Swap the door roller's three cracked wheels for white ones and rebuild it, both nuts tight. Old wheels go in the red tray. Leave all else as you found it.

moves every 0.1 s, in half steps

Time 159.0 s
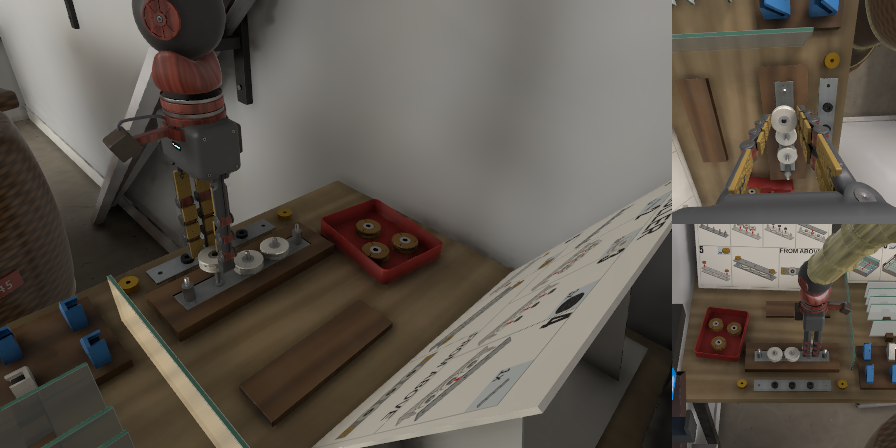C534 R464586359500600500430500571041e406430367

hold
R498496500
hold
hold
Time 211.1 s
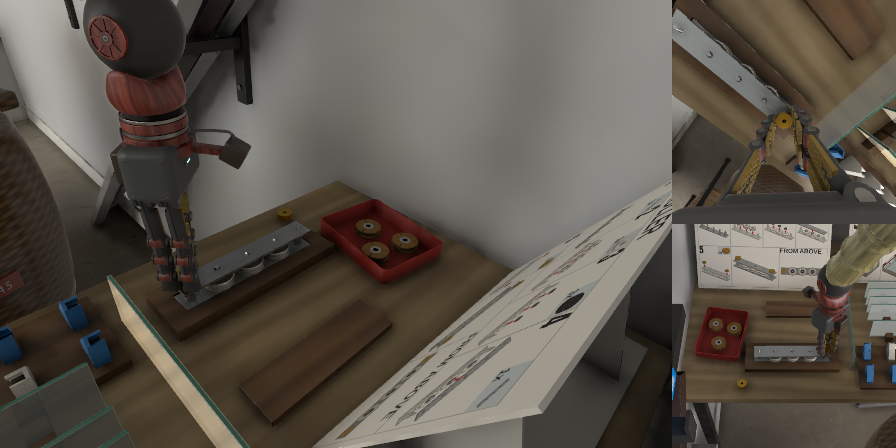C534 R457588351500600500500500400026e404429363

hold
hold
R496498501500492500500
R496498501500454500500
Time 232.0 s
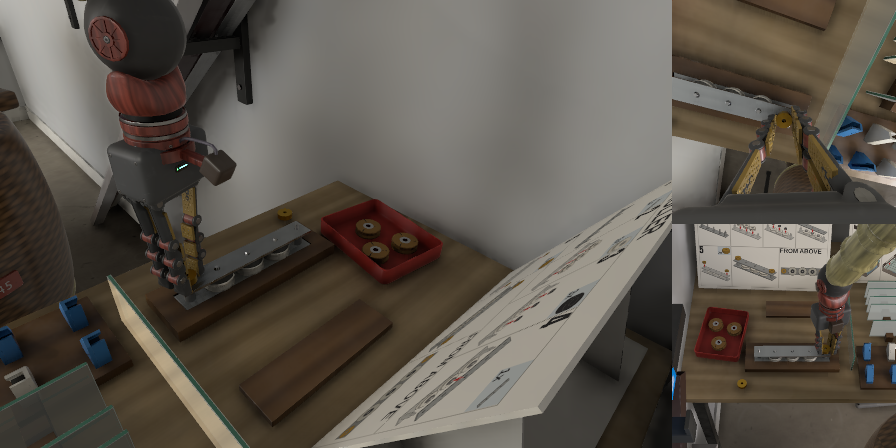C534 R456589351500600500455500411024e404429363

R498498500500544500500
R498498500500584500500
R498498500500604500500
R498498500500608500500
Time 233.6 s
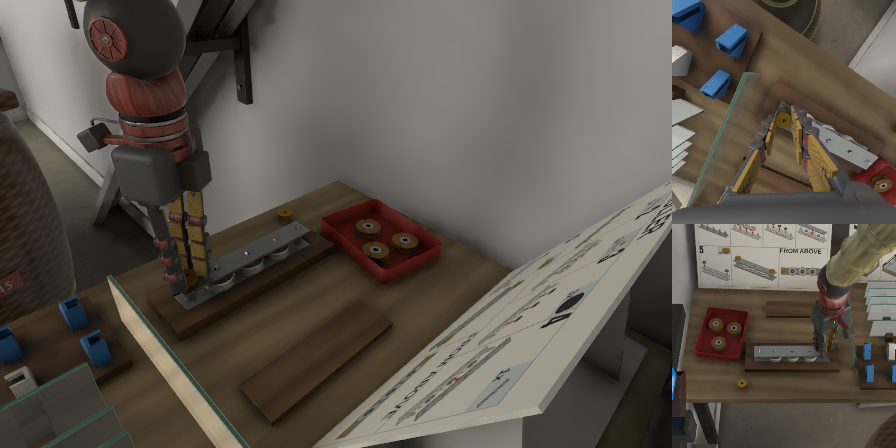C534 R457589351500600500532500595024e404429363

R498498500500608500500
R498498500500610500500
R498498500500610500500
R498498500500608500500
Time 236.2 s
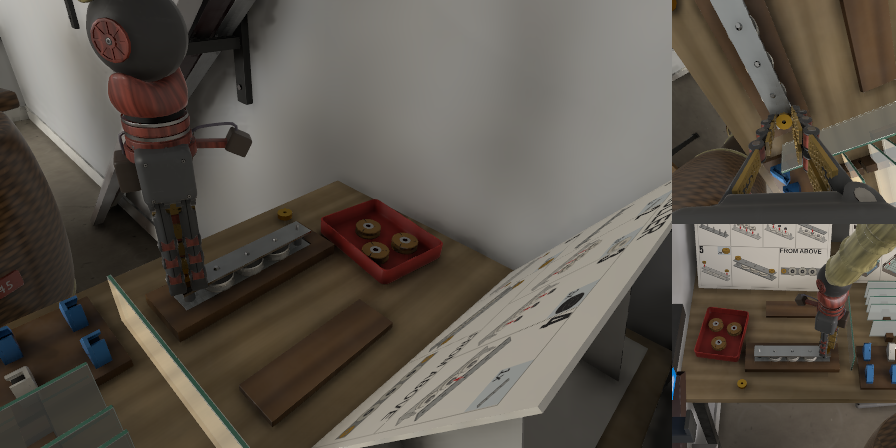C534 R457589352500600500539501408024e405430363

hold
hold
hold
hold
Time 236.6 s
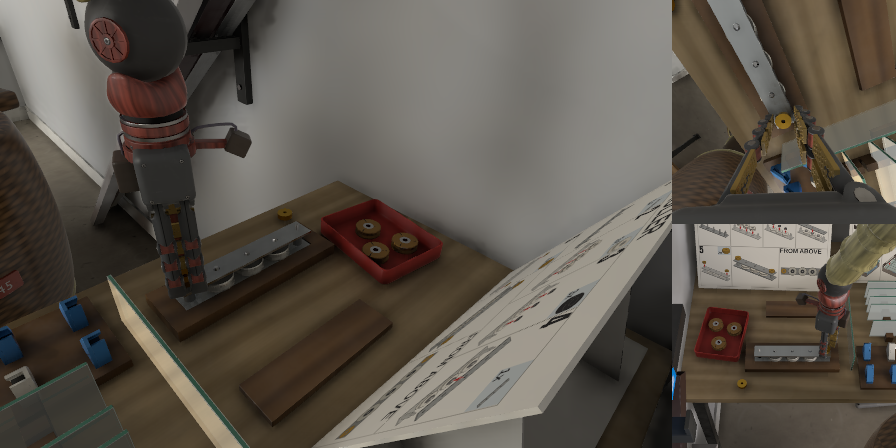C534 R457589351500600500537501407036e405429362

hold
R498498501
hold
hold
hold
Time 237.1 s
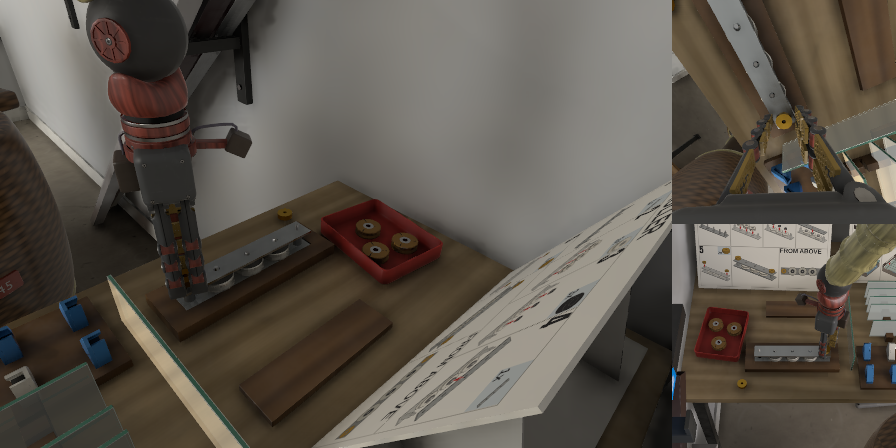C534 R457589351500600500537500407036e405430363

R498472500
R500450502500494498503
R507452520500460498500
R515472541500424500500
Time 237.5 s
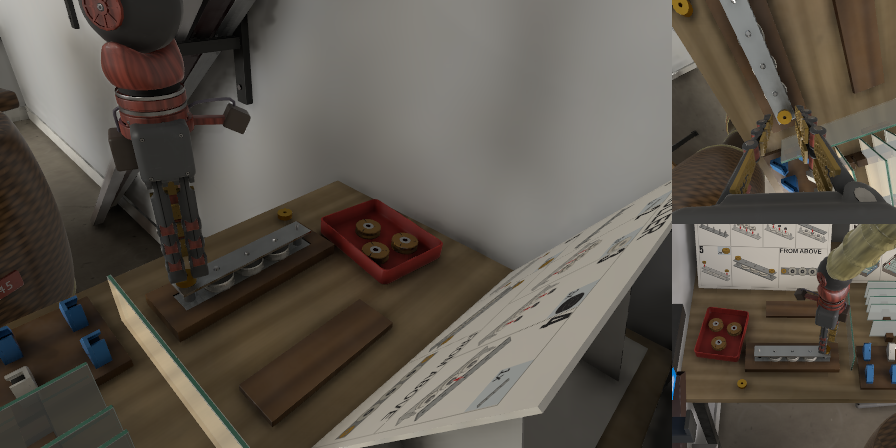C534 R457582353501600500548500412036e400425365

R524490555500402502500
R527496558500396500500
R525498558502392500500
R523496557502392499500
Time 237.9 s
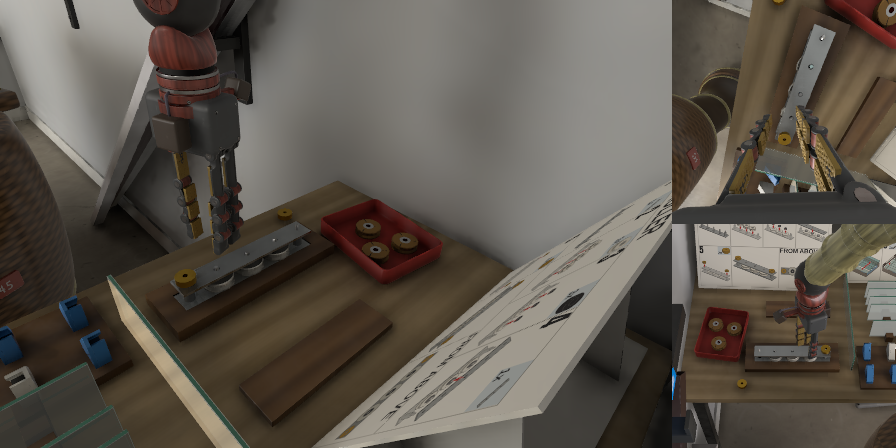C534 R463581365500600499595500468039e403426371

R523496557502392499500
R525496558502392499500
R526496560502392500500
R525496560502392500500
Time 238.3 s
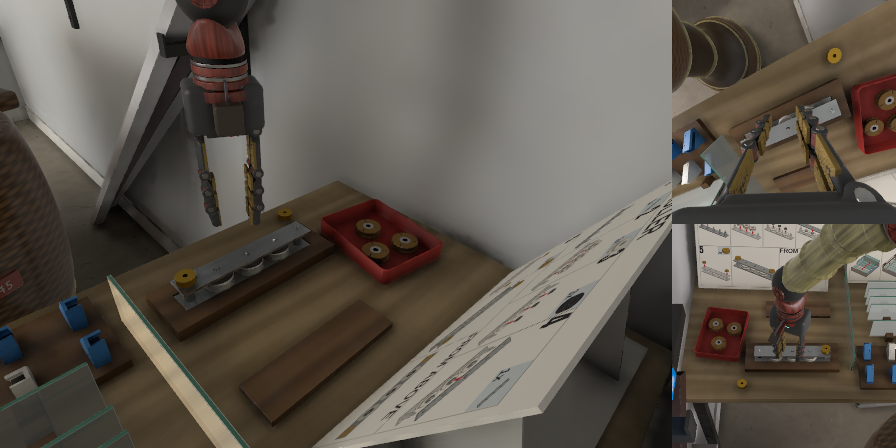C534 R468581376500600500593500536039e406428377

R525496558502392500500
R523498557502392499500
R525496558502392499500
R525496560502394499500
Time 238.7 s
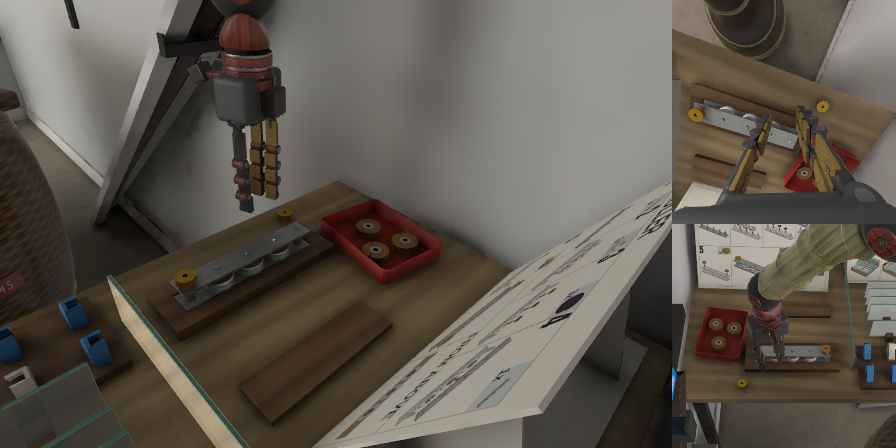C534 R474581391500600500530500595039e409430383

R526496560500394498500
R525502558500392500500
R523518557502394500500
R523536551502404500500
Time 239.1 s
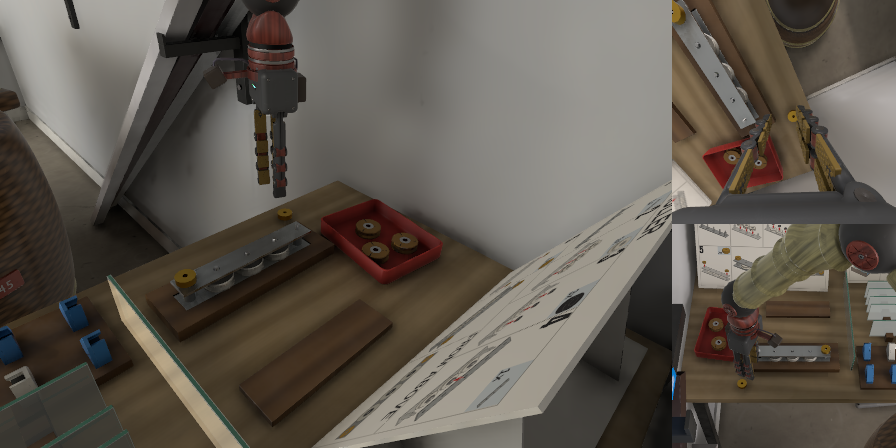C534 R480583404500600500454500589039e414434389

R512546534502436499500
R504546516502470499500
R498528501500490498500
R497508497500498498500
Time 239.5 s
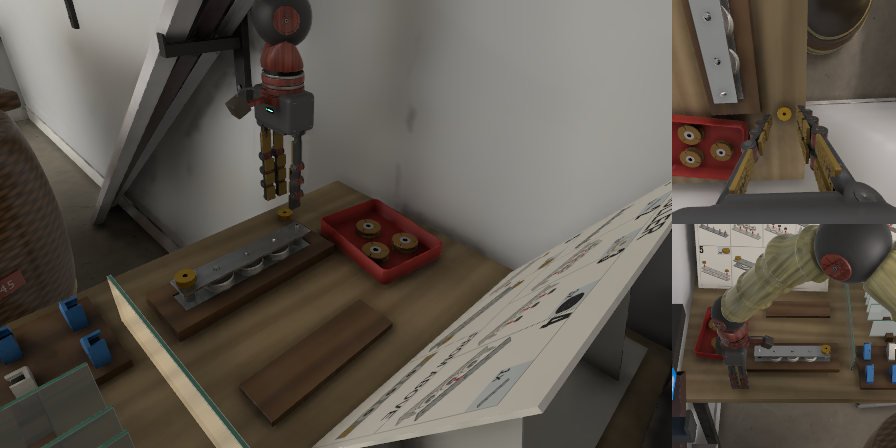C534 R482592408499600500429500570039e419440393

hold
hold
R498514501
R498532501
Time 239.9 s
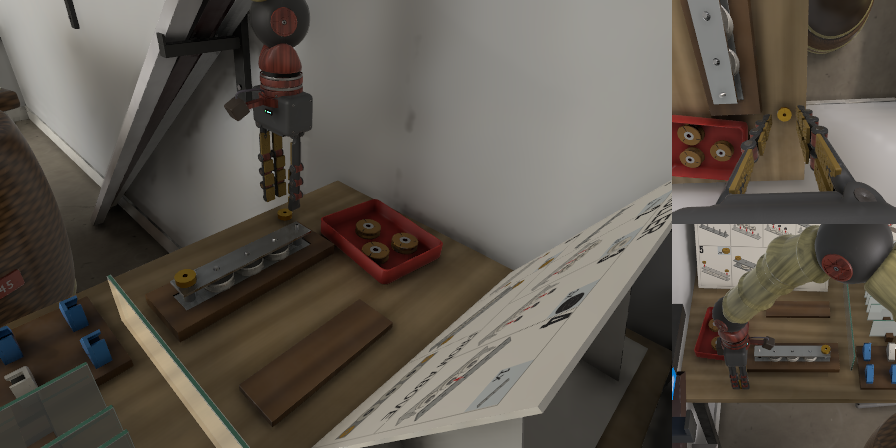C534 R482593408500600500429500571039e420441393

R498538501
R500526500
R496512499
hold
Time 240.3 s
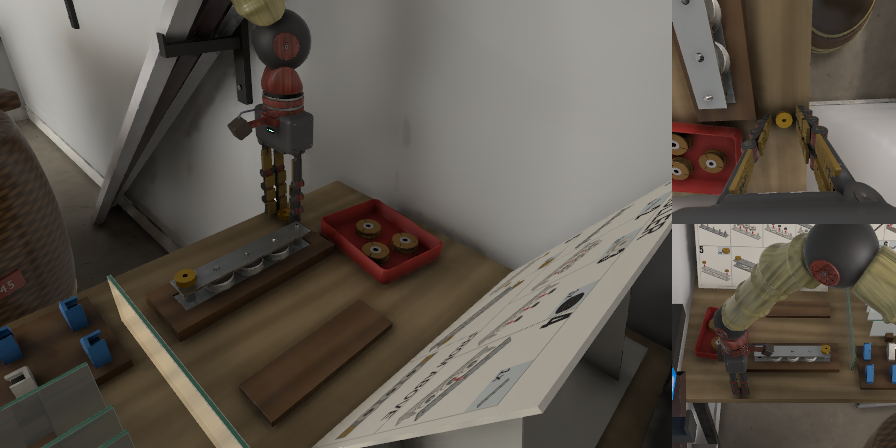C534 R482600409500600500429500571039e423445394

hold
R498496500500500500475
R498498500
hold
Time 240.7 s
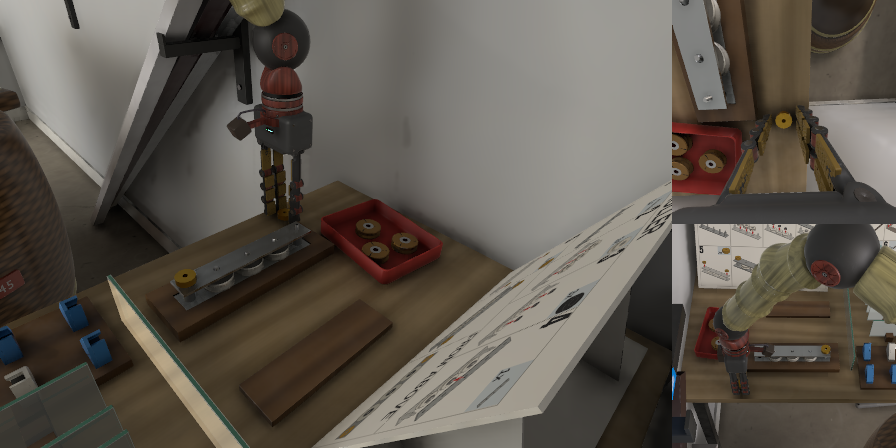C534 R482600409500600500429500571039e423445394

hold
hold
hold
hold
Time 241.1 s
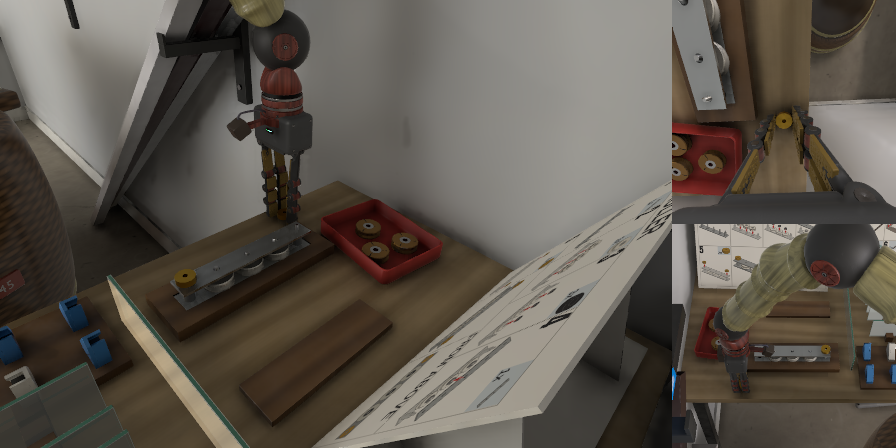C534 R482600409500600500429500571025e423445394

hold
hold
hold
hold
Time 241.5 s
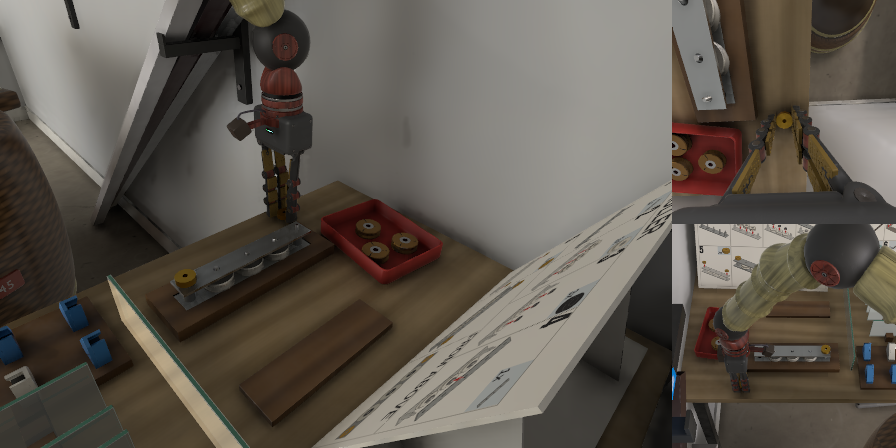C534 R482600409500600500429500571024e423445394

hold
R498498500
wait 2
R498480500
R498458500
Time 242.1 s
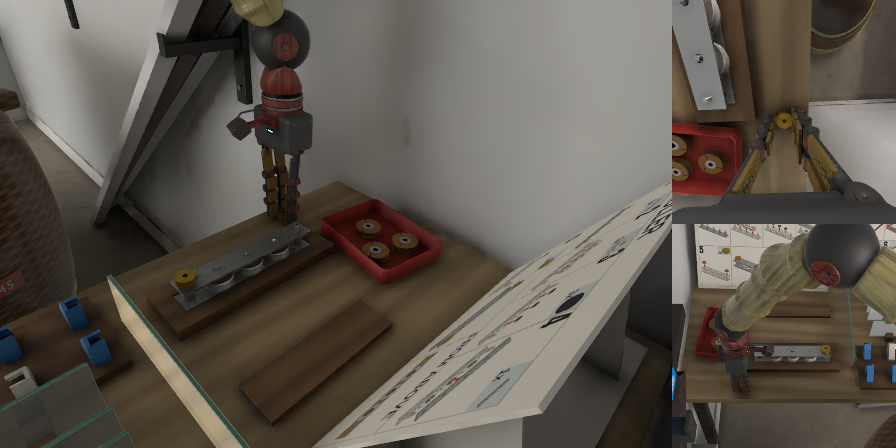C534 R482600409500600500429500571024e423444394

R498434500
R498426493
R508438467
R518462436
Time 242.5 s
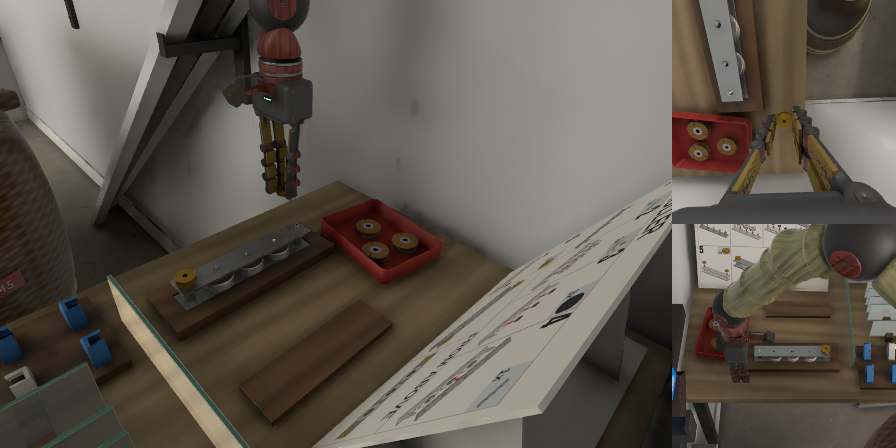C534 R482587408500600500429500571024e416436391

R528484412
R530494404
R521502421
R513504446
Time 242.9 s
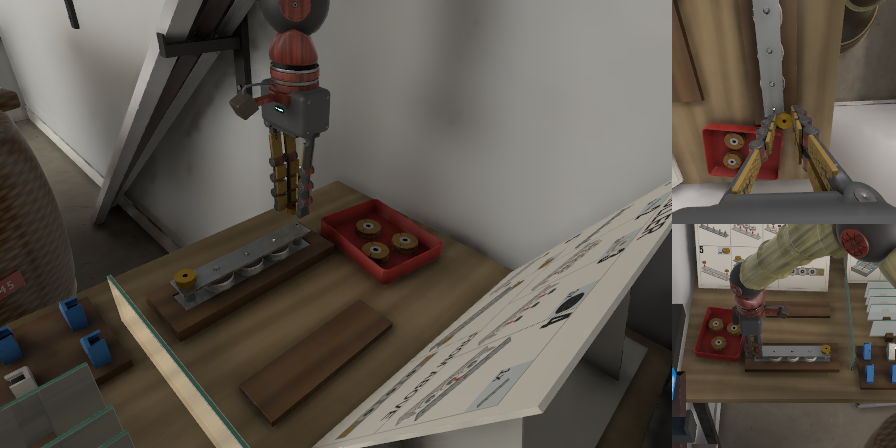C534 R489585388499600501429499571024e419437381

R504502474
hold
hold
hold
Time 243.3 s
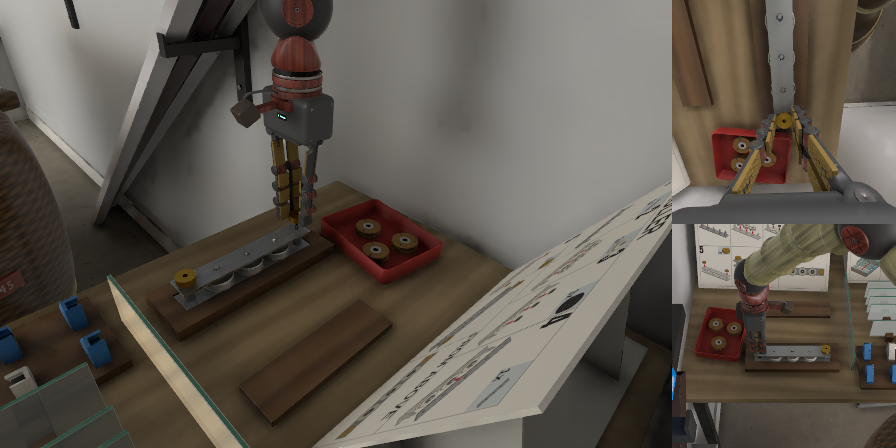C534 R490585385500600500429500571024e420438380

hold
R497502497
R499506498
R499510498
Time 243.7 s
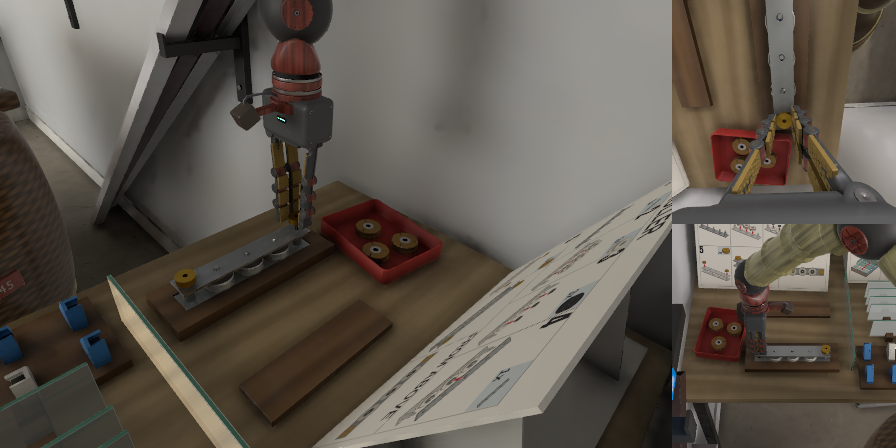C534 R490586385500600500429500571024e420438380

R498508500
hold
R498498500
hold
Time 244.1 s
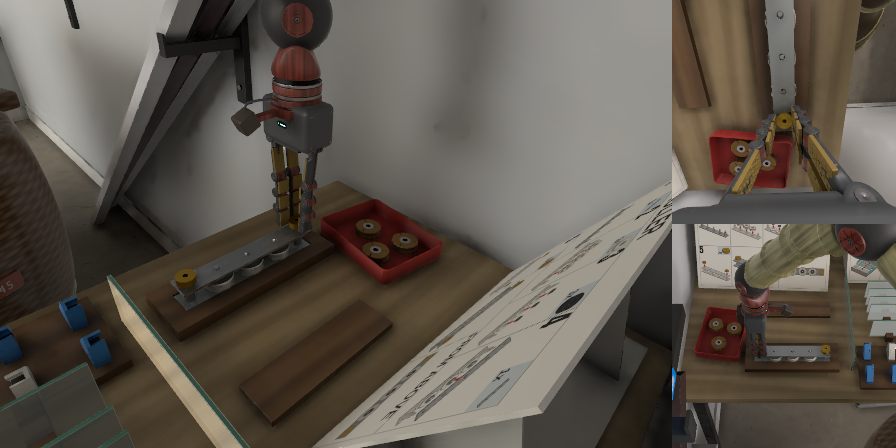C534 R490588385500600500429500571024e421439380

hold
R498498500500544500500
R498498500500590498500
R498498500500610498500
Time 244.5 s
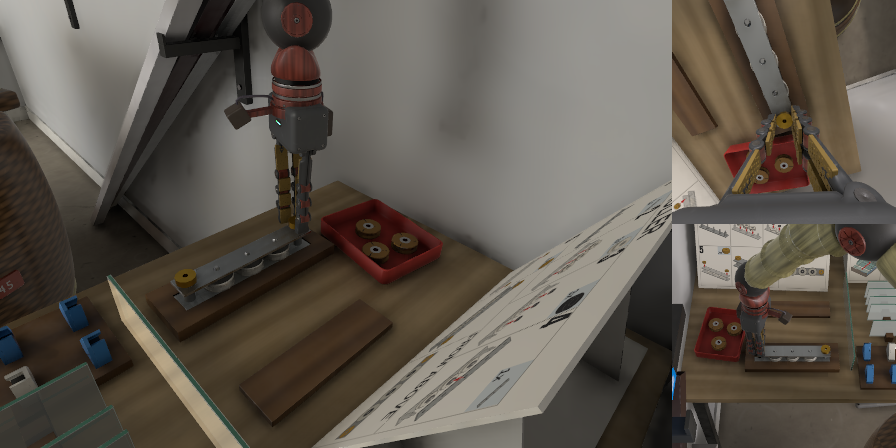C534 R490588385500600500454500589024e421439380

R498498500500612500500
R498498500500612500500
R498498500500612498500
R500498500500610498500
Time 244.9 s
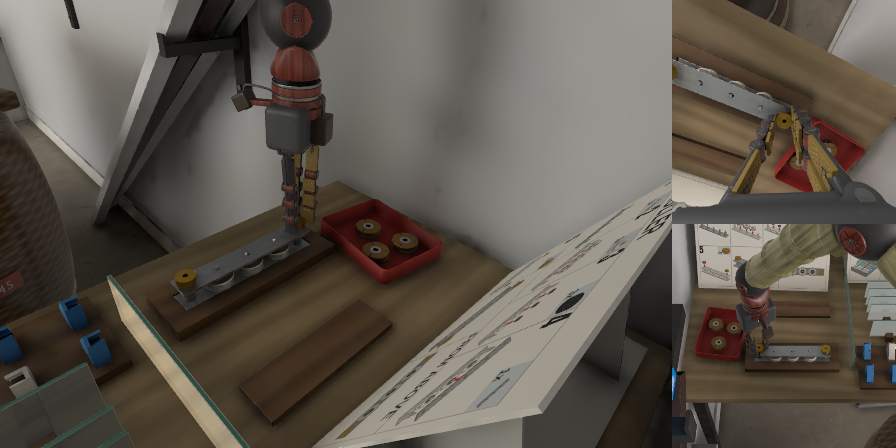C534 R490588385500600500542500591024e421439380

R500498500500610500500
R500498500500612500500
R500498500498612500500
R500498500498610500500
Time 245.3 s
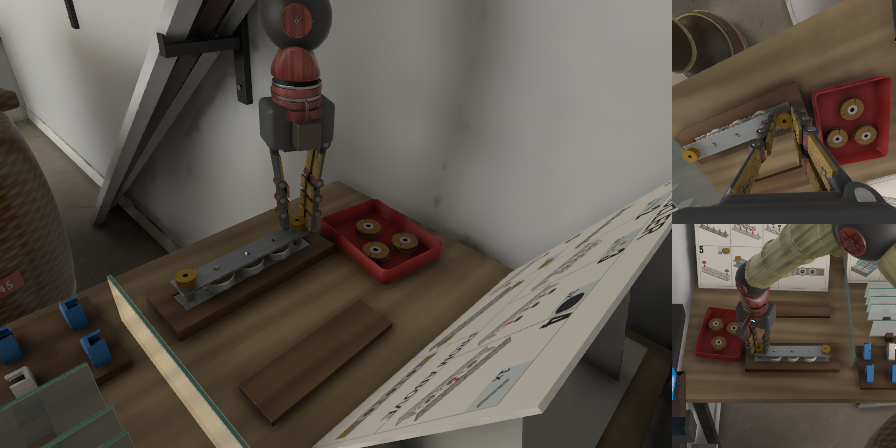C534 R490588385500600500595500532024e421439380

R500498498498610500500
R500498498500612500500
R500498498500612500500
R499498498498610500500
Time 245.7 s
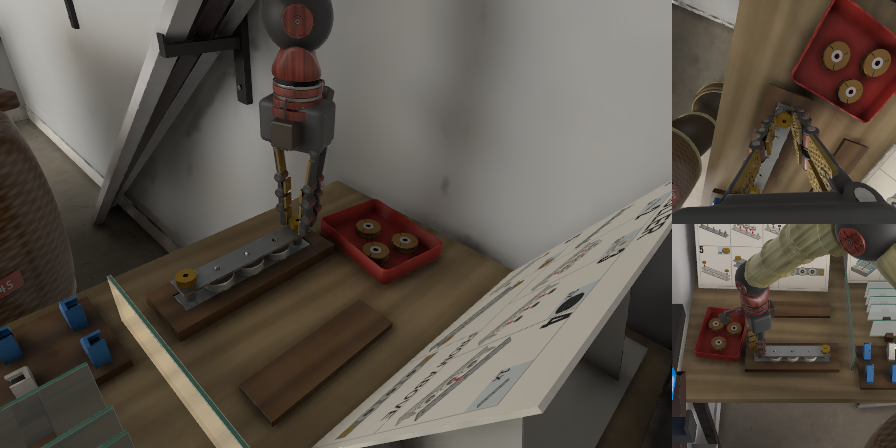C534 R490588385499600501589501454024e421439380

R499498498499610498500
R499498498499612498500
R499498498498604500500
R499498498500566500500
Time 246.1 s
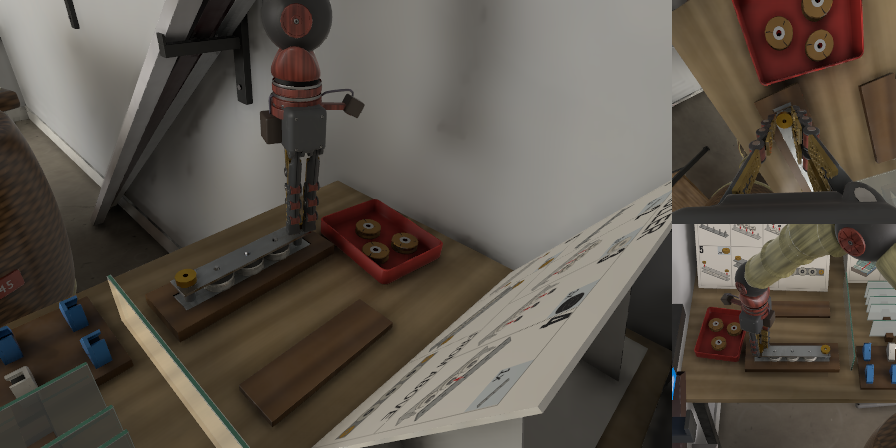C534 R490588385500600500533500406024e421439380

R499498498500526500500
hold
hold
hold
R499498498498500500510
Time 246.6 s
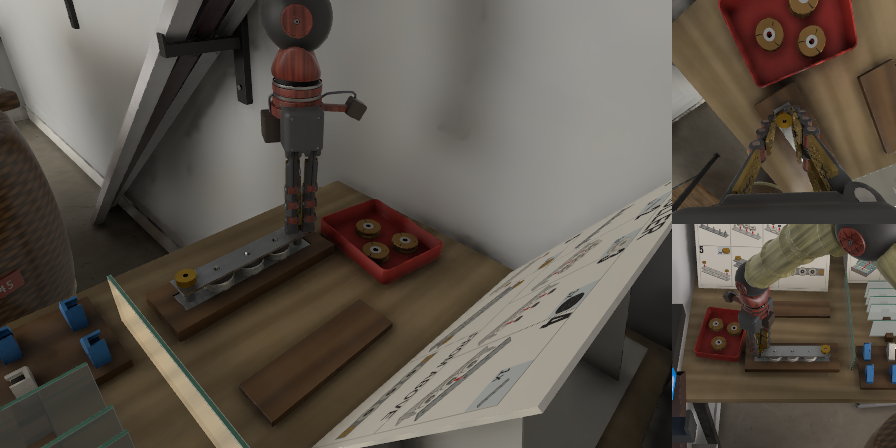C534 R490588385500600501528501404024e421439380

R499498498498500500509
hold
hold
hold
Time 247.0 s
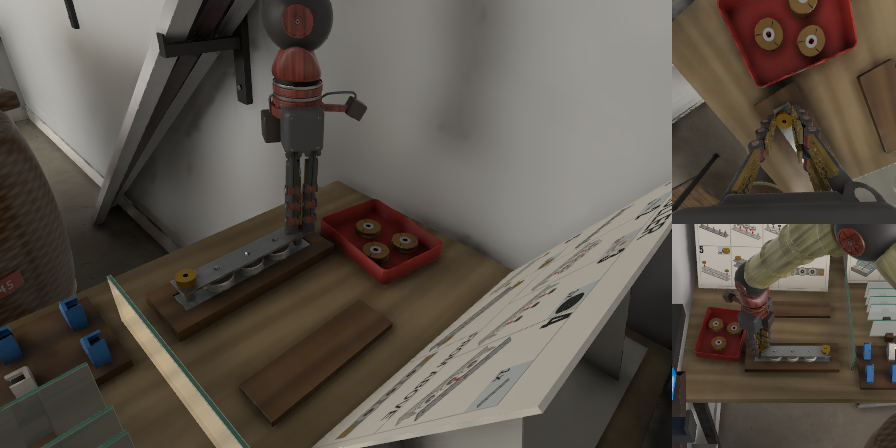C534 R490588385500600500528500404028e421439380

hold
hold
hold
R496496499500492498500
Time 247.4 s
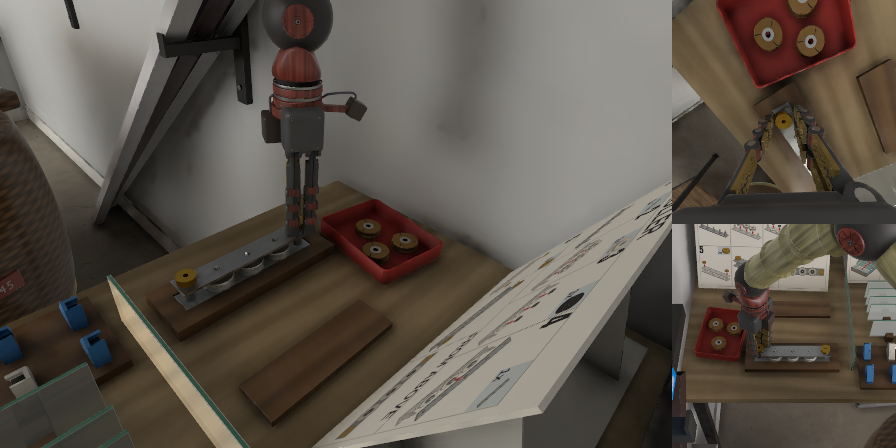C534 R490588385500600500529500404033e421439380

R496496499500452500500
R499496498500412500500
R498496500502390500500
R498496500502386500500
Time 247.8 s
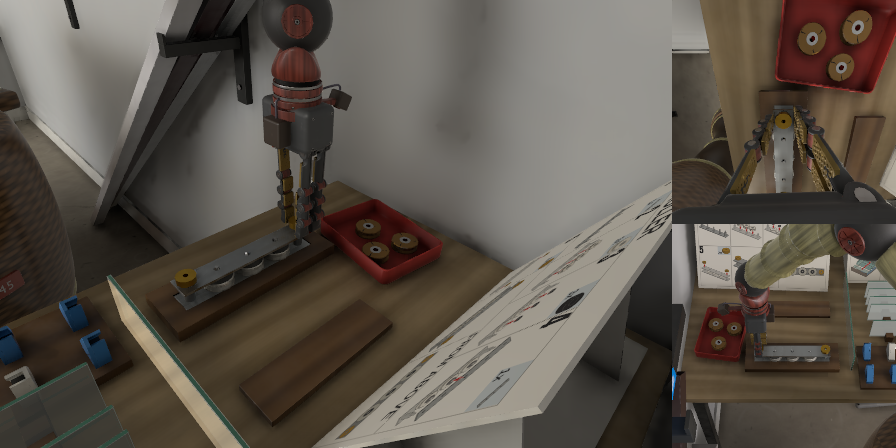C534 R490588385500600500580500440033e421439380

R496496499500386500500
R498496500500386500500
R498496500500386500500
R498496500502386500500
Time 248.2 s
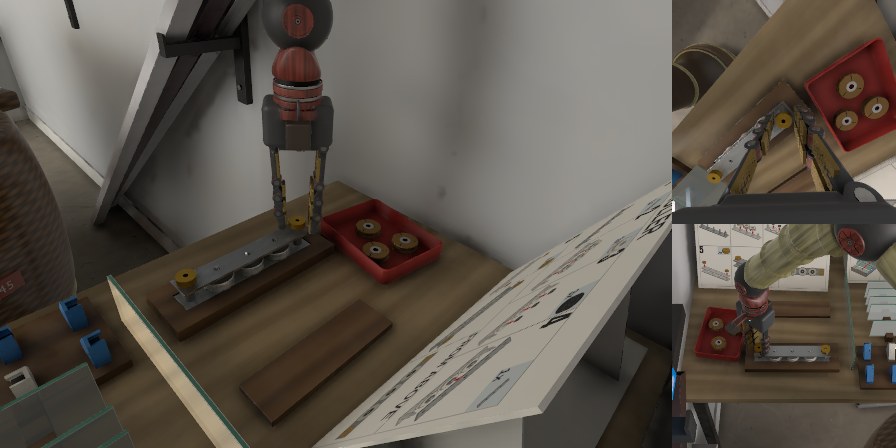C534 R490588385500600500598500519033e421439380

R496496499502386500500
R497496497500388500500
R499496498500388498500
R498496500500386500500
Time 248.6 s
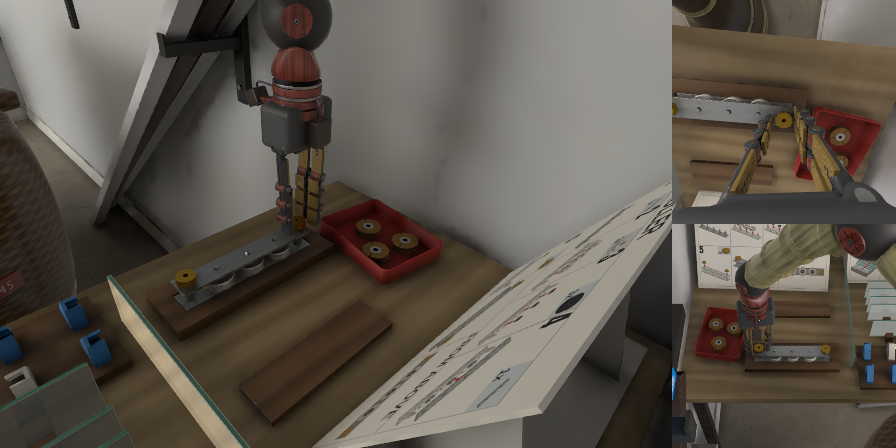C534 R490588385500600500561500579033e421439380

R496496499500386500500
R496498499500386500500
R498498500502386500500
R498496500500386500500
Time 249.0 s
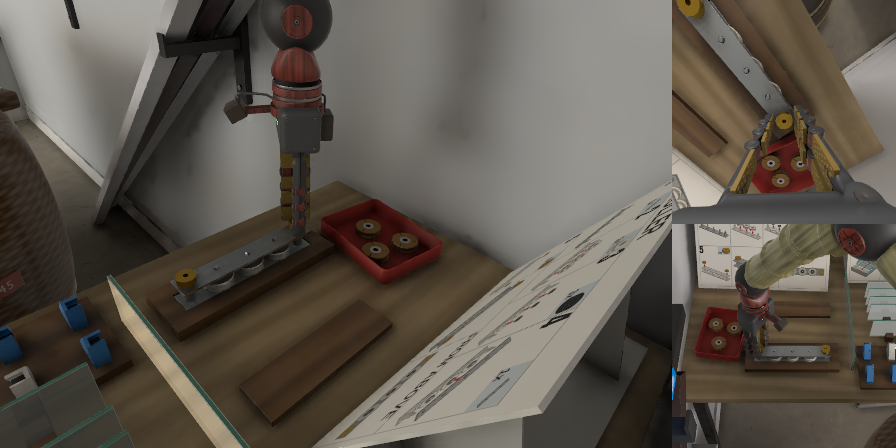C534 R490588385500600500472500596033e421439380

R498496500500386500500
R496496499500386500500
R498496500500388500500
R498496500500388500500
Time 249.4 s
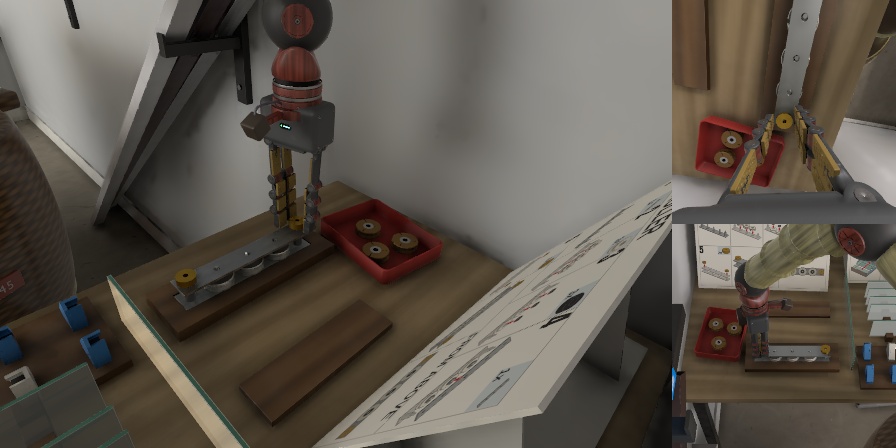C534 R490588385500600500410500544033e421439380

R498496500502386500500
R498496500502386500500
R499496498500386498500
R496496499500386498500
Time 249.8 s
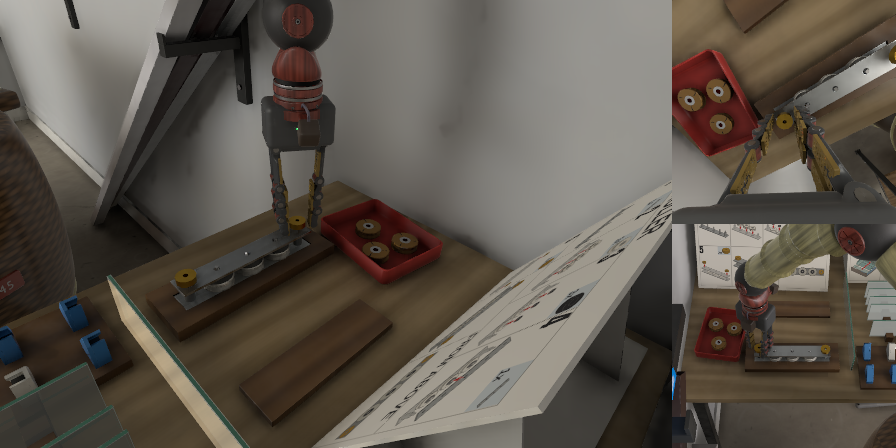C534 R490588385500600500404500473033e421439380

R496496499500386500500
R496496499500386500500
R498496500500386500500
R498496500502394500500
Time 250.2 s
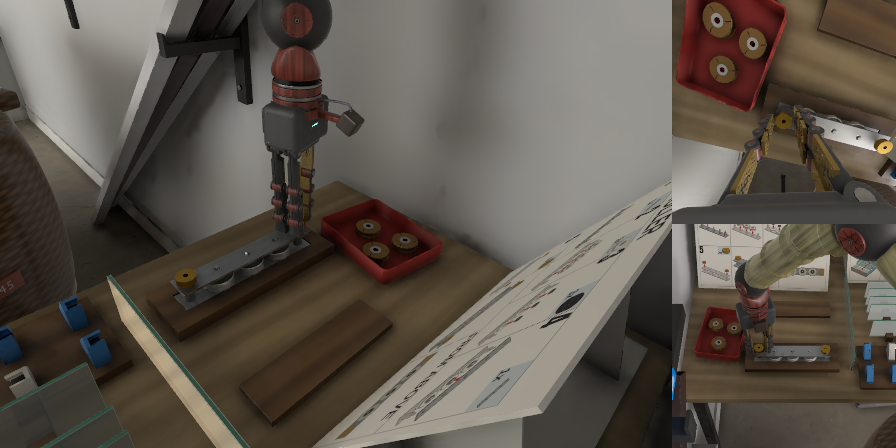C534 R490588385500600500465500406033e421439380

R498496500502434500500
R498496500500474500500
hold
R496496499500500498481
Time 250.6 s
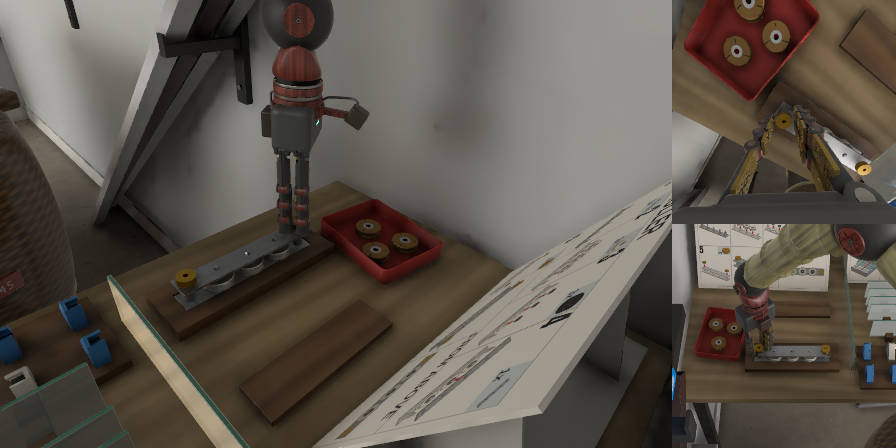C534 R490588385500600500484500401033e421439380

hold
hold
hold
R498498500
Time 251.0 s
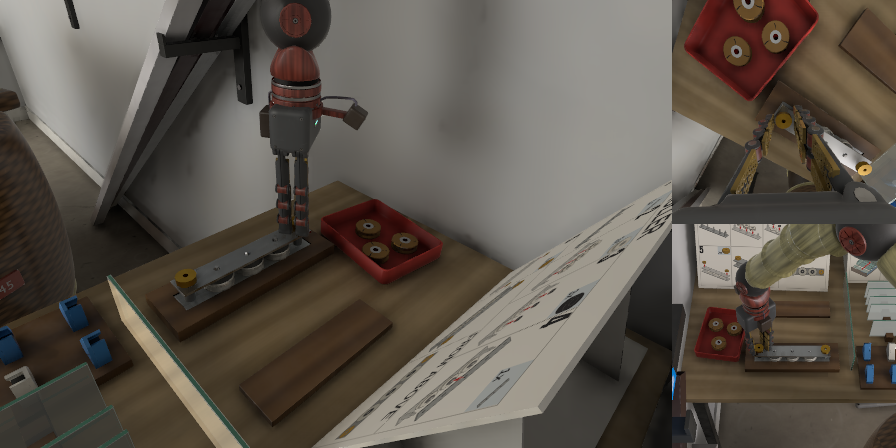C534 R490588385500600500484500401029e421439380

hold
hold
hold
hold
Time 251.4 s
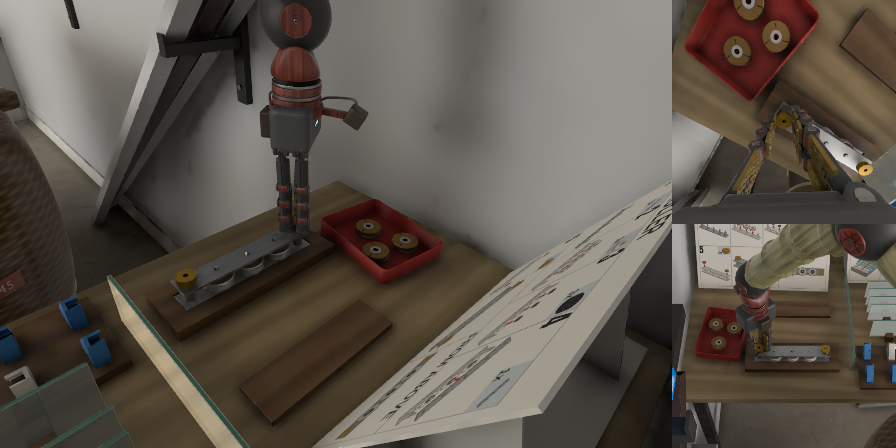C534 R490588385500600500484500401025e421439380

hold
R499496498500508500500
R499496498500546500500
R499496498500588500500
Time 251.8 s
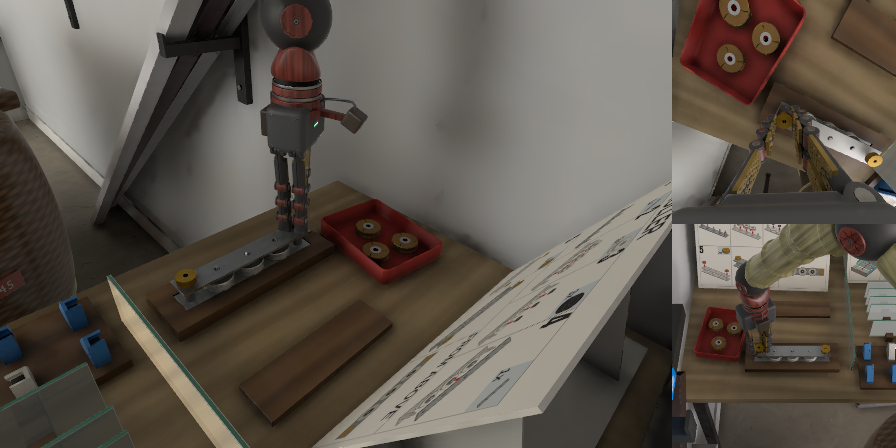C534 R490588385500600501463501407024e421439380

R499496498498610500500
R499496498498614500500
R497496497500614500500
R499496498500616500500
